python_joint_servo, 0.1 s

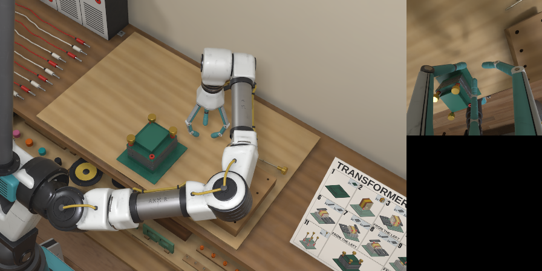R joints 135 57 -104 93 -72 100 1, 569 -268 942, 0 3 -100, -81 -58 -1, 41, tips 0 -27 199, 23 14 200, -23 14 199. Torso joints 164. Base. Camera -334 -823 2343, 51 31 -80, 60 -80 6
arm.servo_j([2.360, 0.988, -1.818, 1.629, -1.253, 1.737, 0.012])
arm.gripper.move(0.041)
arm.move_thumb(0.000, -0.027, 0.199)
arm.move_index(0.023, 0.014, 0.200)
arm.move_middle(-0.023, 0.014, 0.199)
torso.move(0.164)
base.move(0.000, 0.000, 0.000)

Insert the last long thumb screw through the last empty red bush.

arm.servo_j([2.320, 1.047, -1.823, 1.508, -1.310, 1.739, -0.152])
arm.gripper.move(0.042)
arm.move_middle(-0.023, 0.014, 0.200)
